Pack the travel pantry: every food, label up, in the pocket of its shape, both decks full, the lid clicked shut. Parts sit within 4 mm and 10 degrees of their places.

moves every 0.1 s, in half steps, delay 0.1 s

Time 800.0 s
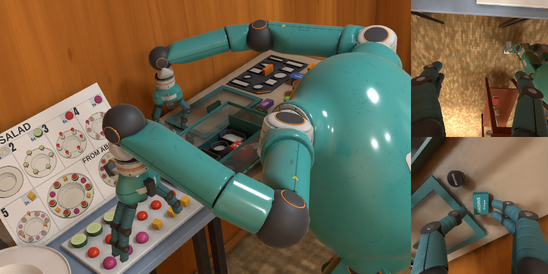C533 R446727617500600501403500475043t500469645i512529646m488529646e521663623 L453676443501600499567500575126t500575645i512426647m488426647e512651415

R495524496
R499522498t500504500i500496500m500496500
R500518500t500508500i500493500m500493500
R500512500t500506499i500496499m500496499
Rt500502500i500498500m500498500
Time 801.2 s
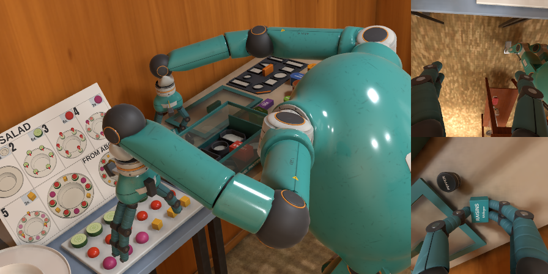C533 R446733616500600500403500475028t500477645i512523646m488523646e520666622 L453676443501600499567500575126t500575645i512426647m488426647e512651415

R503462505t500516494i500487496m500487496
R518446524500496500500
R534440548500492500500
R546450566500490500500e547458570
R554466575500488500500e555466572
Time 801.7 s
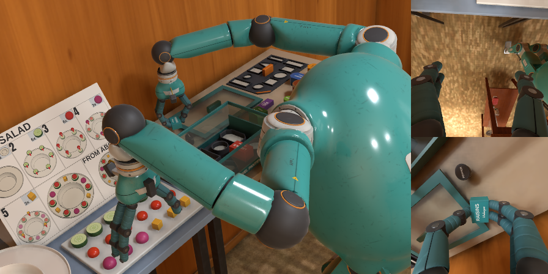C533 R450722621500600500404500472026t500478645i512522646m488522646e524660629 L453676443501600500567500575126t500575645i512426647m488426647e513651415

R560476581499486498500e560478569
R562484582499484498500e562486566
R561490583500484500500e561490560
R561494583500486500500e562494552
R561494583499486498500e562496545
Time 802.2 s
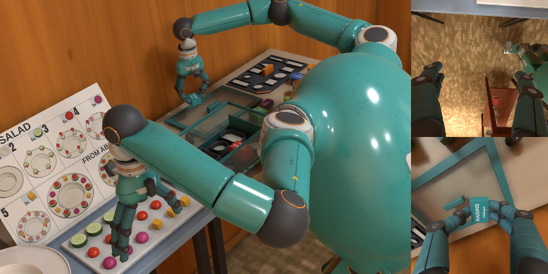C533 R466716643499600500408500460026t500478645i512522646m488522646e541654648 L453676443501600500567500575126t500575645i512426647m488426647e512651415

R562498582499486498500e558500541
R562502582499486498500e557502536
R561502583499486498500e556500530
R561504583501486497500
R562506585502486499500
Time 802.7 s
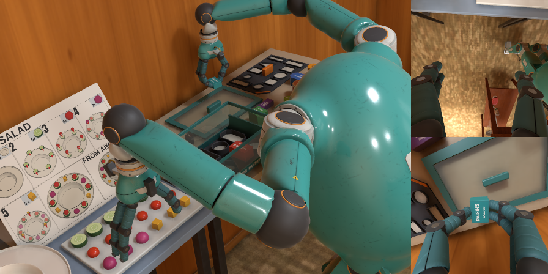C533 R482715666500600499415500448026t500478645i512522646m488522646e557653660 L453676443501600500567500575126t500575645i512426647m488426647e513651415

R563508584500486500500
R562510582500486500500
R560512581500486500500e540508514
R560514581502486499500e532506512
R561516580502486499500e526508510
